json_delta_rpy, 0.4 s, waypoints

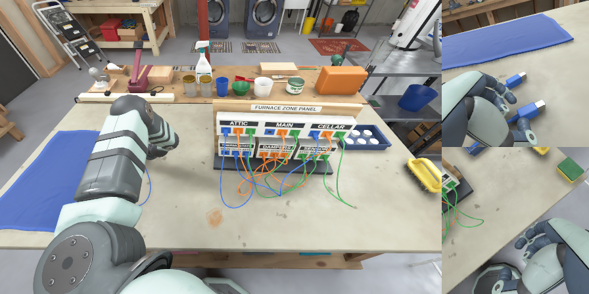R 461 -333 349, -19 80 -58, 58 -38 -72, 19, tips 14 17 91, 14 61 92, 5 36 62, -8 34 56. L 392 622 18, 39 43 -82, 74 -68 -1, 14, tips 14 -21 90, 14 -58 91, 5 -37 63, -9 -34 55. Base. Head 31 49. Camera 121 41 677, 56 34 -75, 52 -86 0

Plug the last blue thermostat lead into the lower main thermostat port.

{"right": {"position": {"x": 0.2, "y": 0.0, "z": -0.1}, "thumb": {"thumb_x": 0.0, "thumb_y": -0.2, "thumb_z": 0.0}, "index": {"index_x": 0.0, "index_y": 0.1, "index_z": 0.0}, "middle": {"middle_x": 0.0, "middle_y": 0.1, "middle_z": -0.6}, "ring": {"ring_x": 0.0, "ring_y": -0.1, "ring_z": -0.5}}, "left": {"position": {"x": -0.8, "y": 5.7, "z": -8.8}, "rotation": {"roll": 0.0, "pitch": 0.1, "yaw": 0.0}, "grip": 0.19, "thumb": {"thumb_x": 0.2, "thumb_y": 0.4, "thumb_z": -0.1}, "index": {"index_x": 0.0, "index_y": -1.2, "index_z": 0.3}, "middle": {"middle_x": 0.0, "middle_y": -0.1, "middle_z": 0.3}, "ring": {"ring_x": 0.1, "ring_y": -0.1, "ring_z": -0.4}}, "head": {"pan": -0.1, "tilt": 0.0}}
